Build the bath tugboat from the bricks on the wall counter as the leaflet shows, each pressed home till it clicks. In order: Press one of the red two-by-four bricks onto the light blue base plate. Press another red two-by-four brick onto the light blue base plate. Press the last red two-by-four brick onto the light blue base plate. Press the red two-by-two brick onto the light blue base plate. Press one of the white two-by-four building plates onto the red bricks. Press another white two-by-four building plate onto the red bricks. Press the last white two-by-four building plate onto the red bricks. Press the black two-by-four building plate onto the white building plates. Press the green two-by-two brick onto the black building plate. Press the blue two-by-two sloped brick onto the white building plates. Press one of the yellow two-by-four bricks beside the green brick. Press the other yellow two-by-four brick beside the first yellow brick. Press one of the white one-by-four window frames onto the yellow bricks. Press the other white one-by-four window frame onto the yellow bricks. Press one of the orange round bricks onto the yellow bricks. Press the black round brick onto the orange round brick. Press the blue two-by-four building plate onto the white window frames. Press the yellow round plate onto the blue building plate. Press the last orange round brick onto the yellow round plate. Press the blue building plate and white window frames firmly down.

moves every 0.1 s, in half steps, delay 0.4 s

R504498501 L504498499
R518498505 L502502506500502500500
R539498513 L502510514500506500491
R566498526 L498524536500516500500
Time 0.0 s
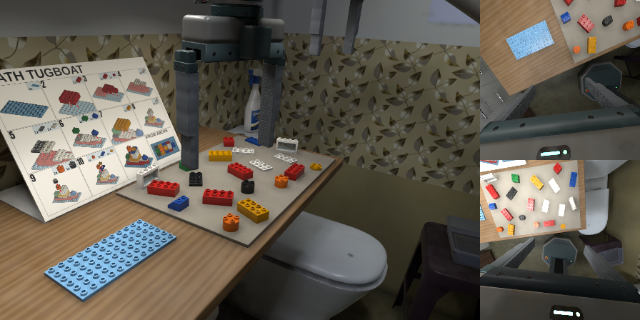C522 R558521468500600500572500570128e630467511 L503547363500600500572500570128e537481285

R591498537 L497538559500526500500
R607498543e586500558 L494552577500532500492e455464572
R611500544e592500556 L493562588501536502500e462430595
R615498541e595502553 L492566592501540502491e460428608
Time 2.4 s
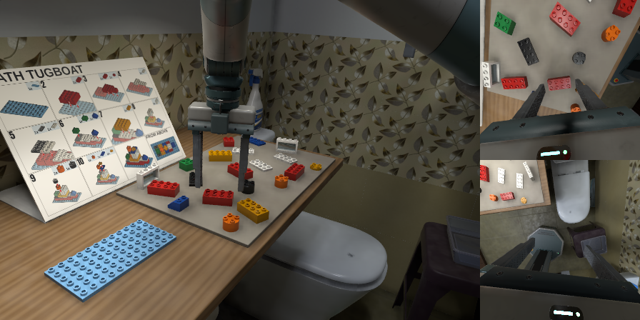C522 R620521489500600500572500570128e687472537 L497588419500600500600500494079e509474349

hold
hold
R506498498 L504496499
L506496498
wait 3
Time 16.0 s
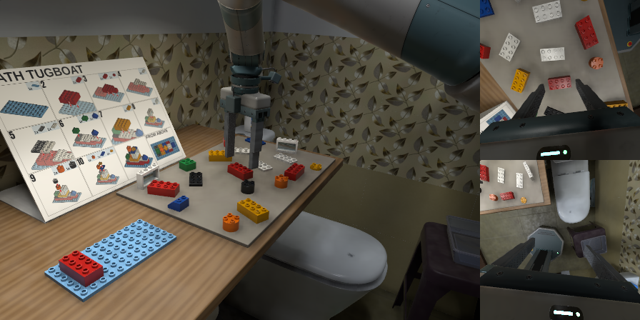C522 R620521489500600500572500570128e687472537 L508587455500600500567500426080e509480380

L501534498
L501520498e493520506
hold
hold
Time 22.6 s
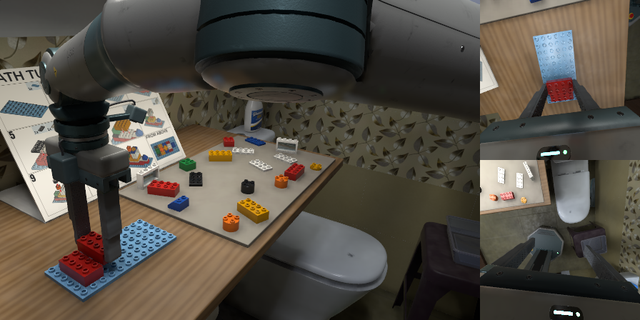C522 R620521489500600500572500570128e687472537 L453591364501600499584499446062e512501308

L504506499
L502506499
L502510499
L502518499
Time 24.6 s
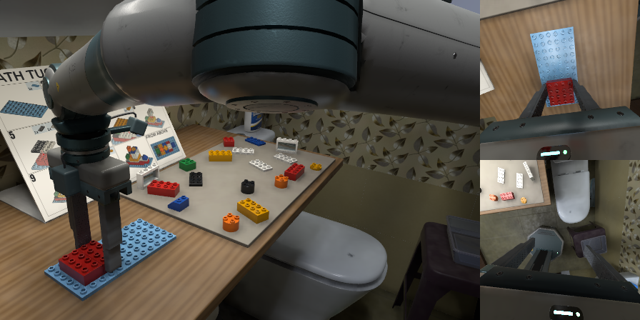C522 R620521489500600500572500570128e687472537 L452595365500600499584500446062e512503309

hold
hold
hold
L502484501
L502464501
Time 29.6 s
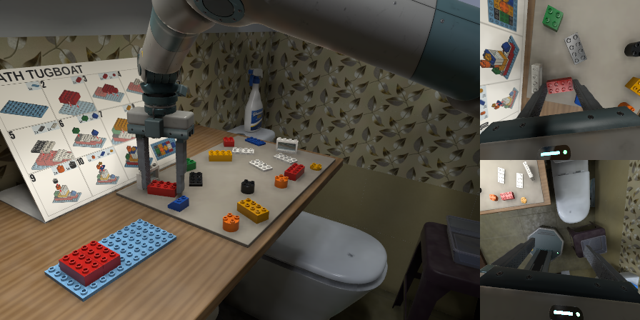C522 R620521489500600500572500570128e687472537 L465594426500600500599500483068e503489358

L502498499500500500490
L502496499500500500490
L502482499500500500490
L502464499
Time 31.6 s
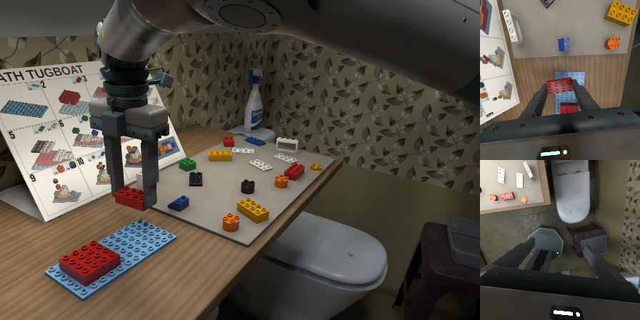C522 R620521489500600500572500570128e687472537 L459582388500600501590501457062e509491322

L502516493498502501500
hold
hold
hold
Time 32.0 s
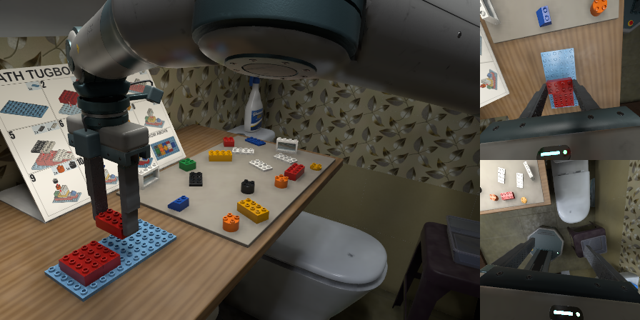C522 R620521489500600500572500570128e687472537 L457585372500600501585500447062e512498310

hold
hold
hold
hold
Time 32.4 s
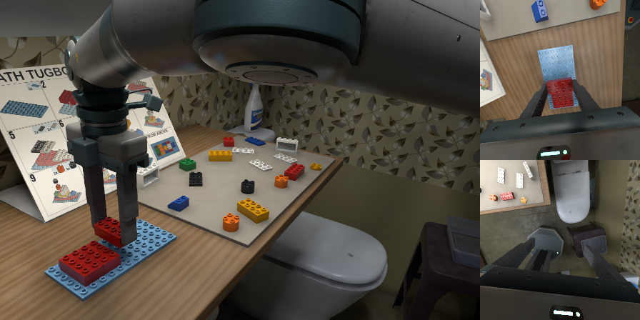C522 R620521489500600500572500570128e687472537 L457587372500600500584500446062e512498310

hold
L502496501
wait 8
L504498499
L503502497
L503516497
L501530498
L502530499
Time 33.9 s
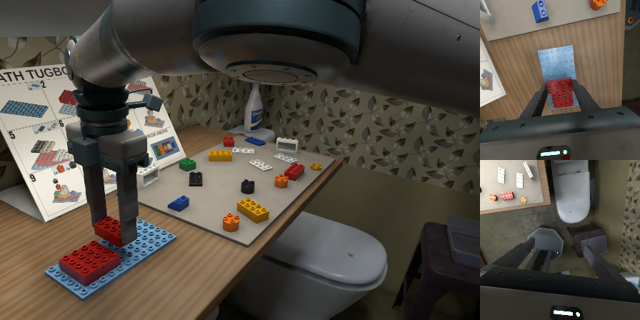C522 R620521489500600500572500570128e687472537 L457587372500600500584500446062e512498310

L502520499502498499500
L502510499
L504506499
L504504499
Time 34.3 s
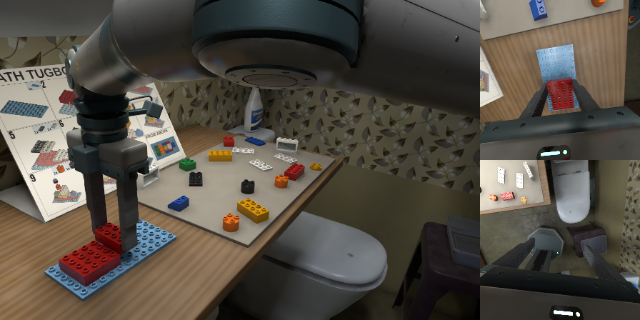C522 R620521489500600500572500570128e687472537 L457591371500600500584500446062e512499310

L502506499
L502512499
L502518499
L502526499e492514509
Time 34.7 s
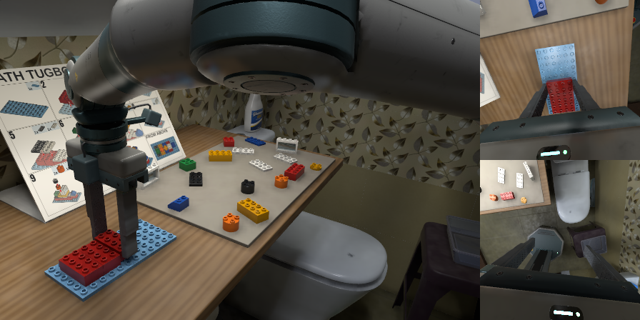C522 R620521489500600500572500570128e687472537 L457594371500600501585500447062e511500310

L502532499500500500500
L502530499
hold
hold
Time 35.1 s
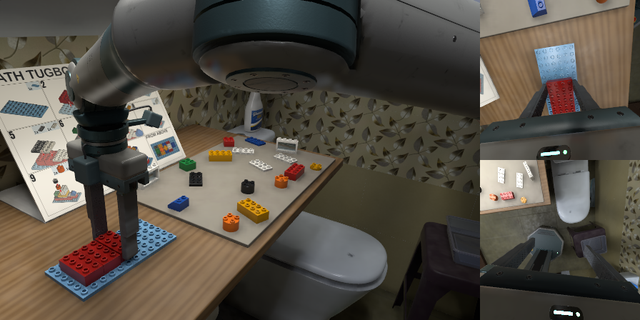C522 R620521489500600500572500570128e687472537 L457594371500600500585500447062e511500311

L501524498
L501512498
L502500499
L502496499
hold
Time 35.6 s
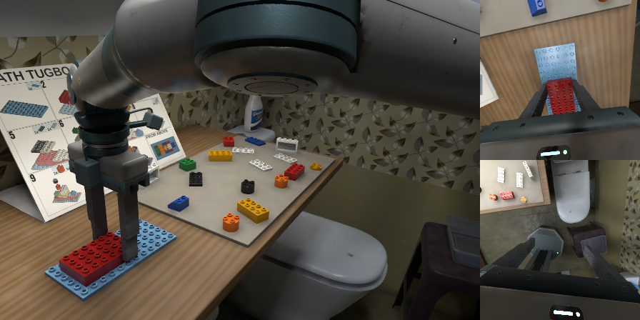C522 R621521489500600500572500570128e687472537 L457595371500600500585500447063e511501311

hold
hold
hold
hold
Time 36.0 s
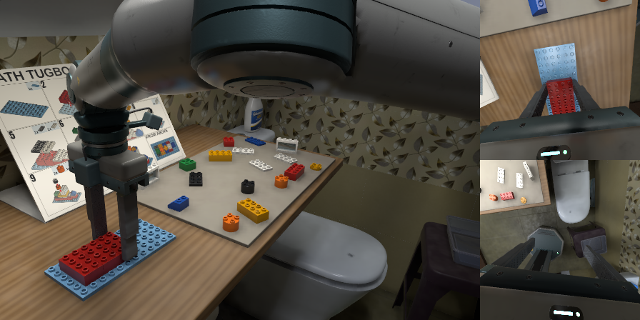C522 R620521489500600500572500570128e687472537 L456595372500600500585500447062e511501311

hold
L504498499500500500512
hold
hold
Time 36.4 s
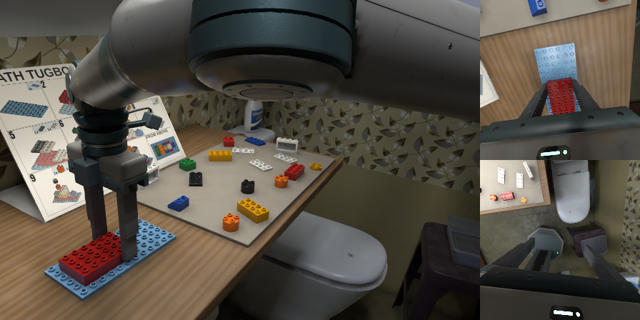C522 R620521489500600500572500570128e687472537 L457595371500600500585500447062e511501310

hold
L502488501
L502474501
L502452501
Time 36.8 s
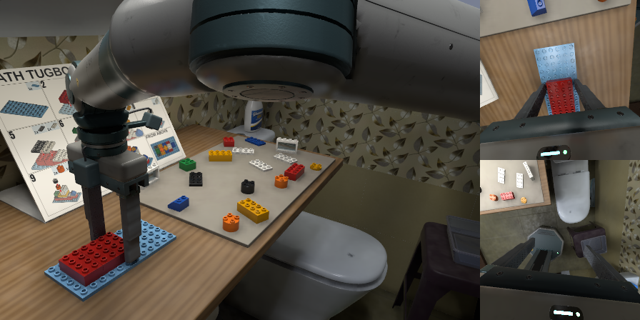C522 R620521489500600500572500570128e687472537 L457595371500600500585500447074e511501310

L504432499
L504422499
L502426499
L502442499
L502462499
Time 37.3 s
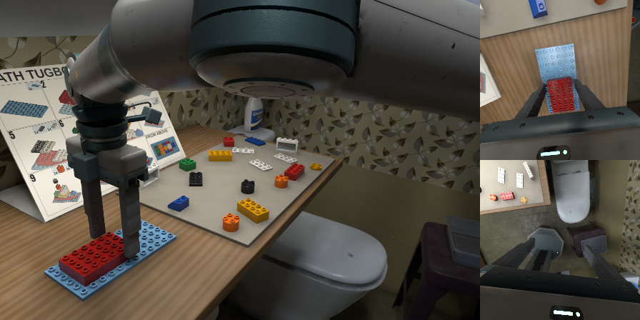C522 R620521489500600500572500570128e687472537 L457592371500600500585500447074e512501310

L504478499
hold
hold
L502496501
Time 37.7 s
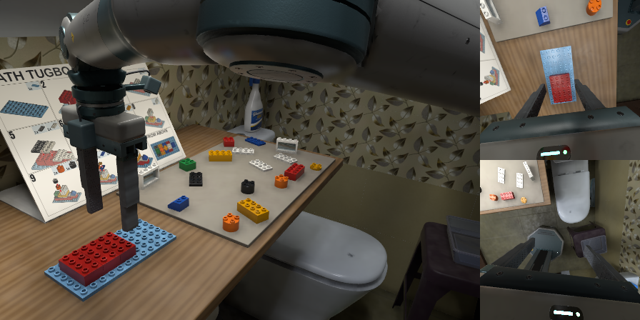C522 R620521489500600500572500570128e687472537 L457579371500600501585500447074e513497308

hold
hold
L504498499
hold
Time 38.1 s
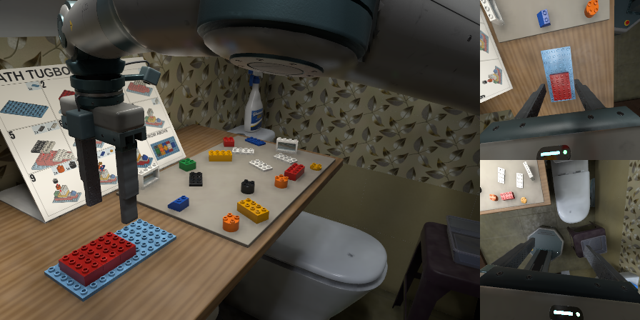C522 R620521489500600500572500570128e687472537 L457577371500600500585500447074e513497308

L501498498501500502500
L497498497501498504500
L494498495504498505500
L493500496504496507500
L488500495507496508500e505502490
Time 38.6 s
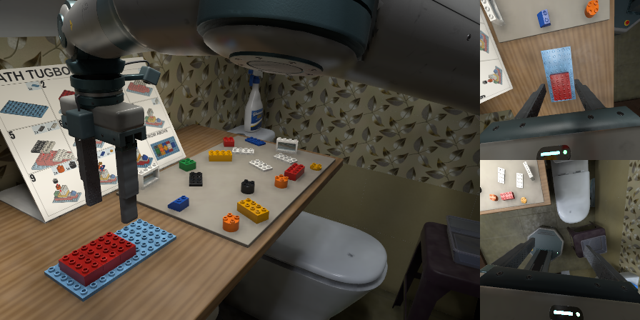C522 R620521489500600500572500570128e687472537 L457577371500600500585500447074e513497308

L486500496507494510500e505500490
L486500494507494510500e508504485
L484502496510492512500e507510483
L482504497510492514500e511508480
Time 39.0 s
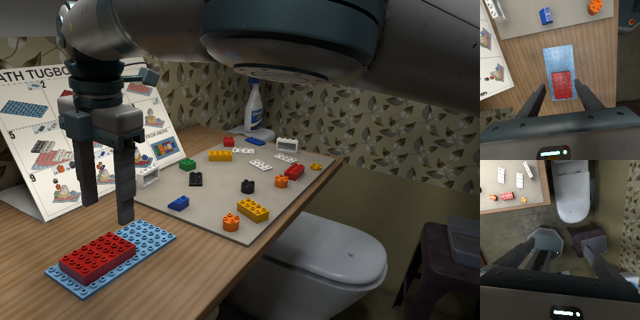C522 R620521489500600500572500570128e687472537 L455577371497600502585504448074e514498307

L481504499513492515500e512510478
L479504500515492514500e513514475
L480504502517492514500e511520476
L479504506517492516500e510520478
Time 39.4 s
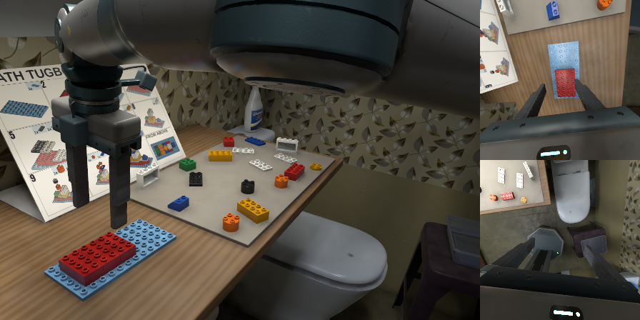C522 R620521489500600500572500570128e687472537 L452578370491599507587512452074e516499303

L481504512518494518500e515524473
L482504516520494517500e513526475
L484504524522494516500e513532475
L484504530526494517500e512532478
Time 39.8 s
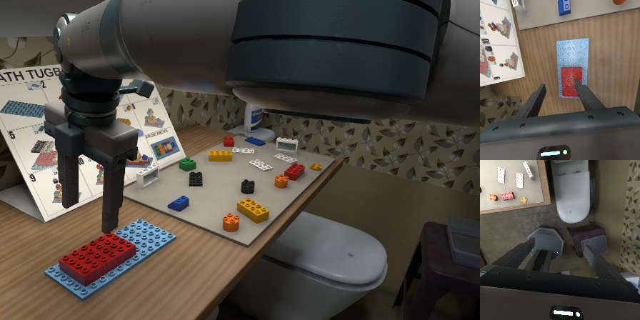C522 R620521489500600500572500570128e687472537 L448579370482597515588523458074e518502299

L486502538528496517500e512538478
L489500547530496516500e509542483
L494496556530498516500e508546485
Re498502501 L499494567532500517500e505548490
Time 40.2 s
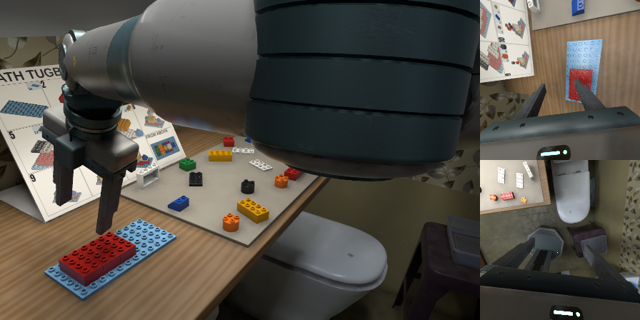C522 R620521489500600500572500570128e687472537 L444581373471592526586537465074e521507294

L502488577535502519500
Re496502501 L503484587539502520500e503562497
L500480596542500523500e501580502
L495476602547498524500e497586509
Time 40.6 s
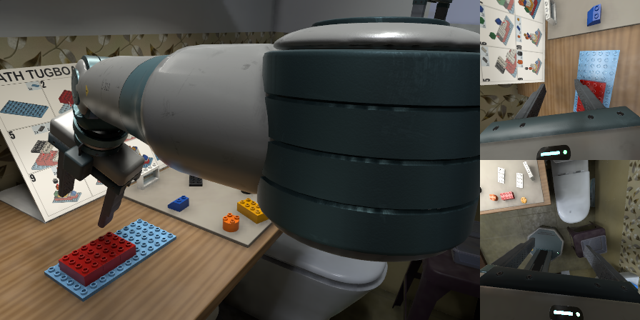C522 R620521489500600500572500570128e687472537 L442581382462583541583550474074e522514290

L493466602547498525500e494582516
L498450605550502527500e492578523
L511428612554506526500e492576528
L531404624560516526500e489574534
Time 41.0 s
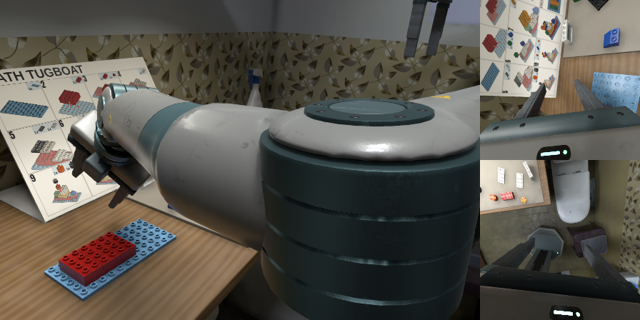C522 R620521489500600500572500570128e687472537 L441579397453566558576564488074e523524289

L557382635564526525500e486574544
L587366643566536524500e481568554
L620362643565546520500
L652364638560556519500e474552566
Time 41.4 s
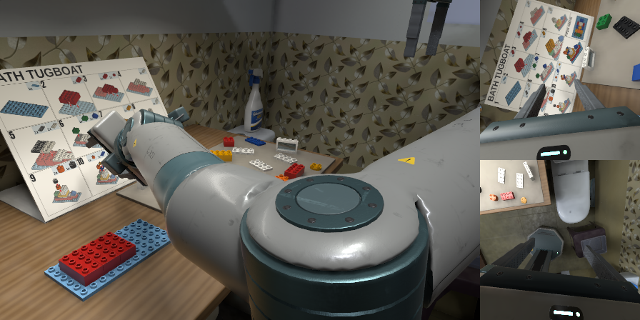C522 R620521489500600500572500570128e687472537 L441570416446538575565575508074e522537292

L682374625551566518500e472546573
L704388610543572518500e470538580
L727408595533580519500e469532585
L741428580523584520500e467524591
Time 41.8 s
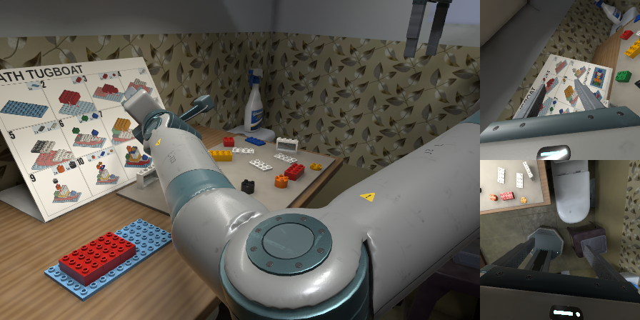C522 R620521489500600500572500570128e687472537 L456548441462499593559577525074e519549301

L744454560513586523500e468516593
L740480541502584527500e468506593
L732508522492582530500e469500597
L717532508481580535500e469492597
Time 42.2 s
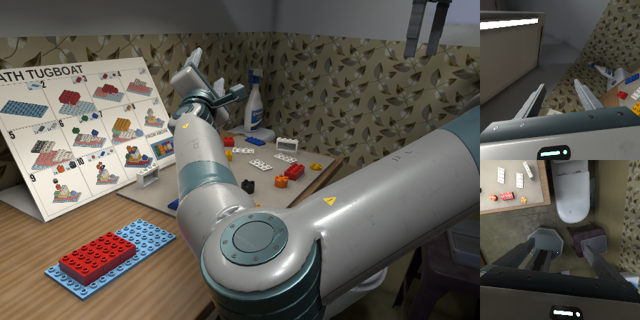C522 R620521489500600500572500570128e687472537 L491529461506473596560578519074e514556313

L699554494474574539500e471486598
L673572485467568543500e473478598
L646586477462560549500e476472595
L615596472457552553500e478464594
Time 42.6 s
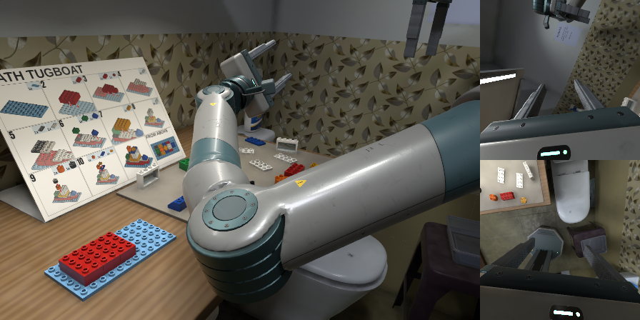C522 R620521489500600500572500570128e687472537 L532526468555476580550586491074e509558329

L585602470455542558500e481460591
L556602471455534559500e484458586
L532598474456526561500e487456581
L508592477458518563500e490454578
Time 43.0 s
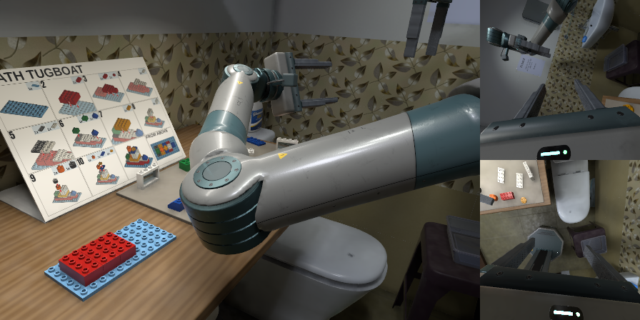C522 R620521489500600500572500570128e687472537 L562539465584508553517590460074e505555345

L488582481460512562500e493452575
L470572484465506563500e496452570
L457558488468500562500e496446564
L447546491472496561500e499452561
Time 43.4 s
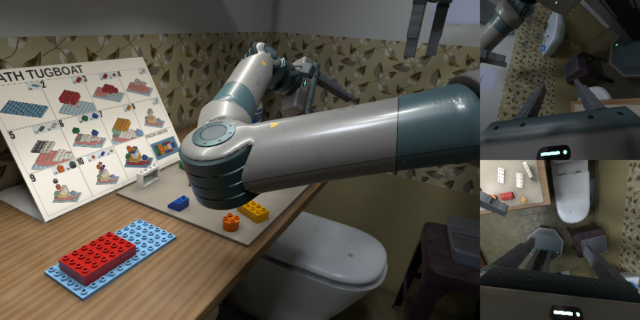C522 R620521489500600500572500570128e687472537 L571557461583549528477575438074e502549360

L442534494476492557500
L441522497479490554500
L439512499483488549500e503456543
L442504501487488546500e503462537
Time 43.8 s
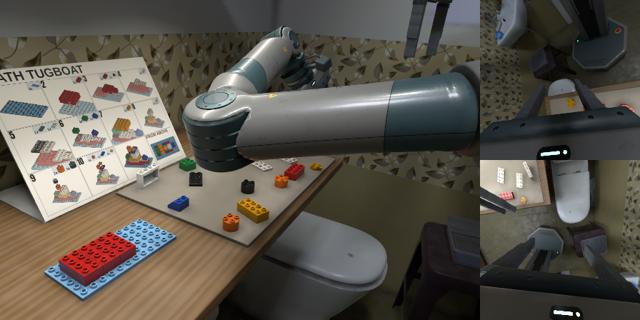C522 R620521489500600500572500570128e687472537 L566570458559580512452547426074e501540371

L446500502491488540500e507472536
L453494504493488538500
L459492502495490533500
L465490502495492526500
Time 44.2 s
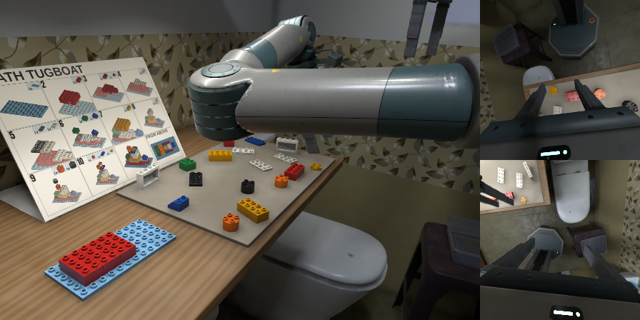C522 R620521489500600500572500570128e687472537 L555574458531595504446521418074e501532380

L471490502498492521500
L479492500498494515500
L487494500499496511500
hold
